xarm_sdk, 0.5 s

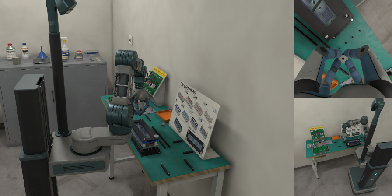R 381 330 106, 0 1 -100, -18 98 1, 17, tips 0 -16 156, 17 0 157, 0 20 156, -19 0 157. Base. Camera 92 -1200 792, 20 91 -36, 98 -20 3
arm.set_servo_cartesian([380.8, 329.9, 106.0, 179.6, 0.2, -169.7])
arm.set_gripper_position(92)
arm.move_thumb(0.0, -16.4, 155.6)
arm.move_index(17.4, 0.0, 156.5)
arm.move_middle(0.0, 20.0, 156.4)
arm.move_ring(-19.1, 0.0, 156.7)
base.move(0.0, 0.0, 0.0)

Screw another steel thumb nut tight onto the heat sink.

arm.set_servo_cartesian([366.5, 312.9, 138.9, 180.0, 0.2, -113.7])
arm.set_gripper_position(13)
arm.move_thumb(0.0, -0.3, 147.4)
arm.move_index(-11.4, 0.0, 137.8)
arm.move_middle(0.0, -8.2, 138.7)
arm.move_ring(10.1, 0.0, 138.4)
